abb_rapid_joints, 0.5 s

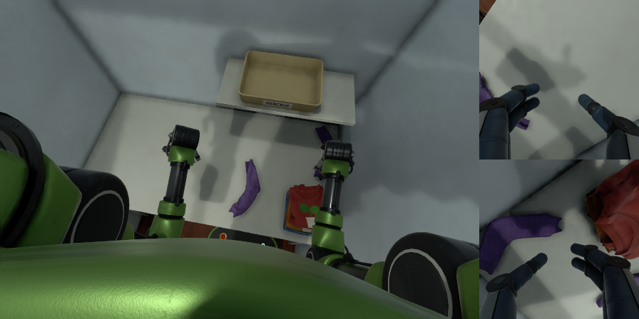R joints 3 -5 102 -16 -61 -155, 492 -271 131, -1 0 -100, -90 43 1, 34, tips 0 -26 145, 12 25 147, -12 25 146. L joints 3 -14 117 -26 -72 -139, 422 282 172, 0 0 -100, 74 67 0, 56, tips 0 37 146, 12 -36 147, -12 -36 147. Torso joints 765. Base. Camera 90 11 967, 39 7 -92, 19 -98 0
T_ROB_R: MoveAbsJ [3.4,-5.1,102.3,-15.8,-60.6,-154.8], vmax, fine, tool0;
T_ROB_R: g_MoveTo 34.0;
T_ROB_R: Set_thumb [0.0,-25.9,145.5];
T_ROB_R: Set_index [11.5,25.1,146.6];
T_ROB_R: Set_middle [-11.5,25.3,146.4];
T_ROB_L: MoveAbsJ [2.7,-14.0,117.1,-25.5,-71.9,-139.4], vmax, fine, tool0;
T_ROB_L: g_MoveTo 56.4;
T_ROB_L: Set_thumb [0.0,37.2,145.7];
T_ROB_L: Set_index [11.5,-36.4,146.7];
T_ROB_L: Set_middle [-11.5,-36.2,146.6];
Set_torso [765.1];
Set_base [0.0,0.0,0.0];

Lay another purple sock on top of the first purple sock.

T_ROB_R: MoveAbsJ [8.6,-2.6,89.0,-14.3,-48.6,-157.4], vmax, fine, tool0;
T_ROB_R: g_MoveTo 33.9;
T_ROB_R: Set_index [11.5,25.8,146.3];
T_ROB_R: Set_middle [-11.5,25.7,145.9];
T_ROB_L: g_MoveTo 56.1;
T_ROB_L: Set_thumb [0.0,37.8,145.8];
T_ROB_L: Set_index [11.5,-36.4,146.8];
T_ROB_L: Set_middle [-11.5,-35.9,146.6];
